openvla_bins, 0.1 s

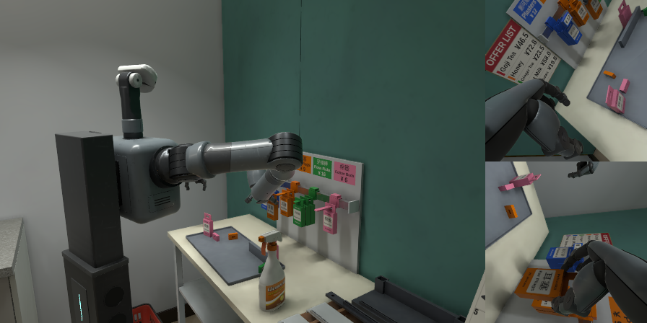R 120 158 1410, 62 61 49, -42 -28 87, 31, tips 16 13 124, 26 75 125, 6 45 63, -14 43 56. L -235 131 1681, 1 93 35, -100 3 -6, 43, tips 16 -6 124, 27 -87 125, 6 -44 75, -13 -40 66. Base. Camera 667, -2 -98 -18

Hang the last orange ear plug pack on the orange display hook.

129 128 129 128 128 128 41 128 128 128 128 128 128 128 128 128 128 128 128 128 128 128 128 128 128 116 128 128 128 128 128 128 128 128 128 128 128 128 128 128 128
